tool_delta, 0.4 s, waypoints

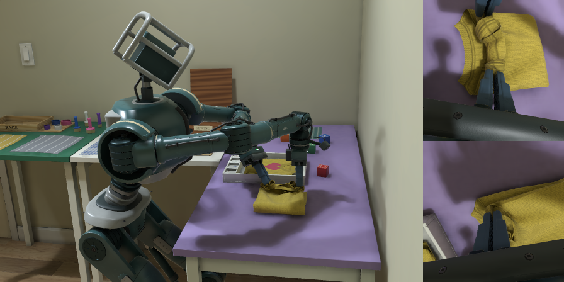R 263 662 1562, -1 100 -7, -20 -7 -98, 3. L 155 660 1585, 41 78 -47, -49 -24 -84, 5. Base. Camera 1497, -1 31 95, 100 5 0

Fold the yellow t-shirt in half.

R500491518500500500497 L489489512499501499495
